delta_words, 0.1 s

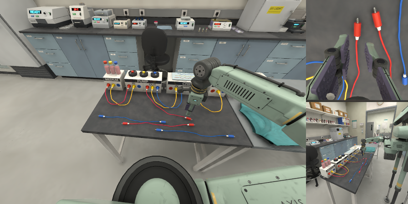R 193 436 341, 0 100 0, -35 0 -94, 24. Base. Head 5 47. Camera 510, 0 73 68, 100 0 0

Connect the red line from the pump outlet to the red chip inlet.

R down 33 near 1 cw 2 B500500500
